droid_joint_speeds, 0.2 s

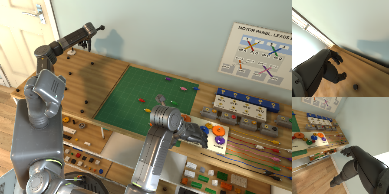R joints 122 41 -72 87 -101 97 -136, 564 -215 325, 0 0 -100, 100 0 0, 96, tips 15 -12 123, 21 106 124, 4 106 125, -13 107 122, -28 104 102. L joints 112 96 -91 72 48 -99 85, 279 792 102, 0 0 -100, 43 -90 0, 36, tips 15 -21 124, 23 -73 125, 6 -72 125, -10 -40 66, -21 -39 59. Torso joints 178. Base. Camera 267 -631 1058, 21 66 -72, 96 -27 4

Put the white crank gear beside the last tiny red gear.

[-0.01, 0.00, 0.00, 0.00, 0.00, -0.01, 0.00, 0.00, 0.000, 0.000, 0.000, 0.000, 0.000, 0.000, 0.000, 0.000, 0.000, 0.000, 0.000, 0.000, 0.000, 0.000, 0.000, -0.02, -0.03, 0.06, -0.78, -0.14, 0.12, -0.08, 0.63, 0.000, 0.000, 0.000, 0.000, 0.000, 0.000, 0.000, 0.000, 0.000, 0.000, 0.000, 0.000, 0.000, 0.000, 0.000, 0.002, 0.000, 0.000, 0.00]
